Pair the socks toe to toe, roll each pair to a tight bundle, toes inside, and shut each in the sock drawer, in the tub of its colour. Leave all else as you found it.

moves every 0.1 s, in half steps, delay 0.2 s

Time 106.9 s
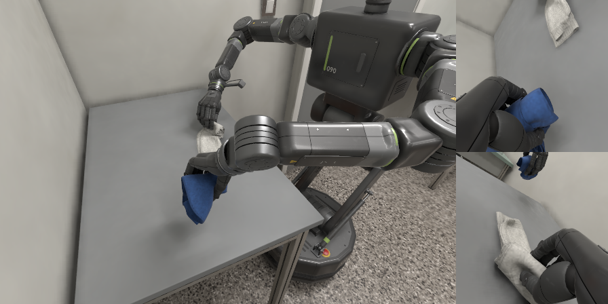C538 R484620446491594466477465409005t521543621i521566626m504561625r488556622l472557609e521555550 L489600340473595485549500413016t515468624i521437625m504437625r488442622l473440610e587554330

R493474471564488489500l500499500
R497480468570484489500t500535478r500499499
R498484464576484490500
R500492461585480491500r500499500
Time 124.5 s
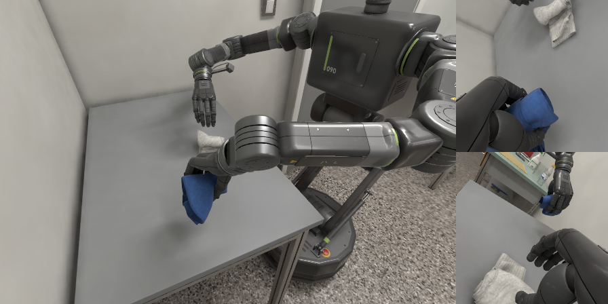C538 R485602424504595470512470405045t515517624i521577625m504577625r488578622l473579609e508568531 L489600340473595485549500413016t515468624i521437625m504437625r488442622l473440610e587554330

hold
hold
hold
hold
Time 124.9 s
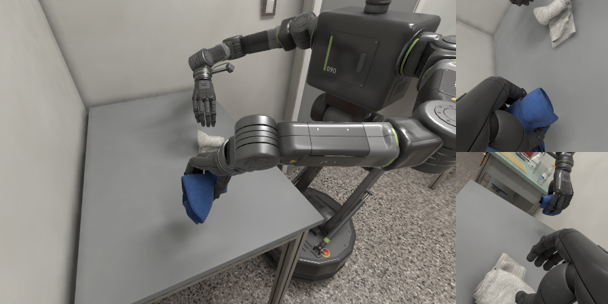C538 R485602424504595470512470405045t515517624i521577625m504577625r488578622l473579609e508568532 L489600340473595485549500413016t515468624i521437625m504437625r488442622l473440610e587554330

R503498499
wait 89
R503532508502506501500t500499500i500501500m500501500l500501500
R504566517502512501500t500497500i500503500m500503500r500502500l500503500
R506588522502514501500
R505584519500514500500
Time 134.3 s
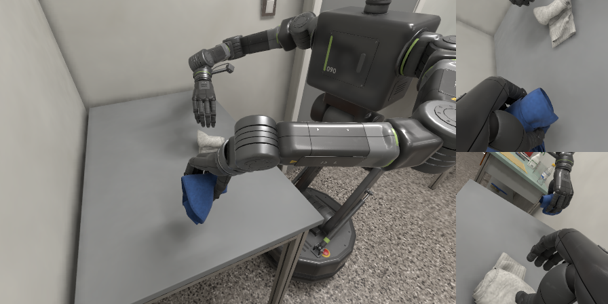C538 R485606425503596471510471405046t515516624i521578625m504578625r488578622l473580609e510569533 L489600340473595485549500413016t515468624i521437625m504437625r488442622l473440610e587554330

R503568512
R503550503t500502500i500497500m500497500r500498500l500498500e504510500
R503526497497500501500t501509500i500496500m500498500r500495500l500494500e500506496
R502510496495500502500t500503500i500498500m500498500r500498500l500498500e503506499
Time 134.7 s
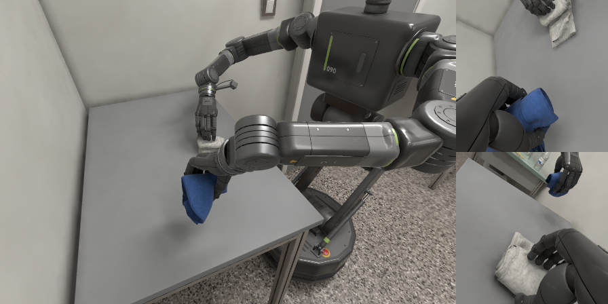C538 R486621428501596471503471404051t515514624i521580625m504580625r488580622l473582609e513572535 L489600340473595485549500413016t515468624i521437625m504437625r488442622l473440610e587554330

R502502496493500501500t500503500i500498500r500495500l500496500
R502502496494500499500t501519496i500488498m500493499r500495500l500496500
R502502495492500499500t503536488i499479496m500489498
R502502495489500500500t505543481i499474493m500485496r500495499l500496500
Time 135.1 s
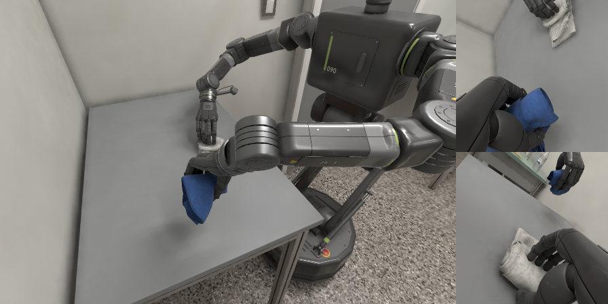C538 R486623427501594467503467406042t515520624i521577625m504578625r488576622l473577609e513574535 L489600340473595485549500413016t515468624i521437625m504437625r488442622l473440610e587554330

R504502495489500500500t504531484i499478493m500486497r500493499l500494500
R503502497487500499500t504523488i499478493m500487497r500493500l500493500
R503502497485500500500t504522488r500494500l500494500
R503502497483500499500t504524487i500476492m501487496r500494500l500495500
